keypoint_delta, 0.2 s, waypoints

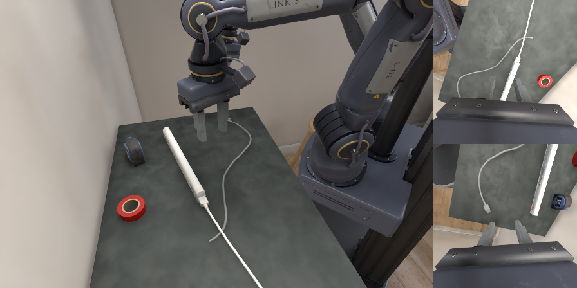R -16 333 733, -22 97 -13, -77 -25 -59, 44. L -22 306 435, 0 100 0, -80 0 -60, 42. Camera 488, -3 62 78, 100 4 0

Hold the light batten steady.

R464520478484499489482490497 L486532477499500504504500497
